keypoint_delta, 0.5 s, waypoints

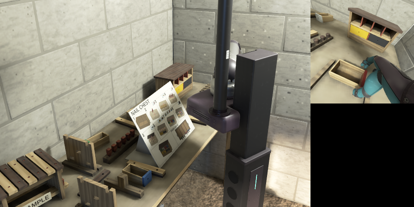R 393 877 1977, -15 95 -27, -86 0 50, 76, tips 15 2 124, 24 92 126, 7 92 125, -10 40 66, -21 39 59. Base. Camera 930, -1 43 90, 100 3 0

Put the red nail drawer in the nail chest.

R500513500491500505508500495t500506500i500496499m500495500r500500500l500500500 B500500500
